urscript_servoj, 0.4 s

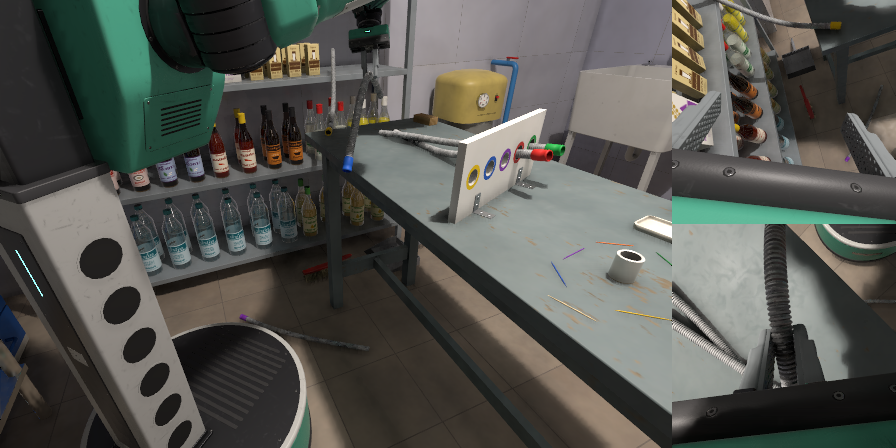R joints 107 25 -114 67 -64 107 26, 649 -229 1020, -40 -20 -89, -24 97 -11, 18. L joints 65 65 -22 113 -87 88 -28, 560 345 1221, 58 -45 -68, -81 -43 -40, 110. Torso joints 598. Camera -357 -623 1148, 77 40 -50, 44 -90 -3
servoj([1.8707, 0.4283, -1.9934, 1.1778, -1.1100, 1.8675, 0.4518]) # right
rq_move(214) # right
servoj([1.1361, 1.1342, -0.3916, 1.9744, -1.5170, 1.5305, -0.4872]) # left
rq_move(0) # left
set_torso([0.598])

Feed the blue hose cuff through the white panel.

servoj([1.8973, 0.4115, -2.0744, 1.3108, -1.2987, 1.8527, 0.1918]) # right
rq_move(254) # right
servoj([1.1350, 1.1345, -0.3916, 1.9748, -1.5172, 1.5296, -0.4873]) # left
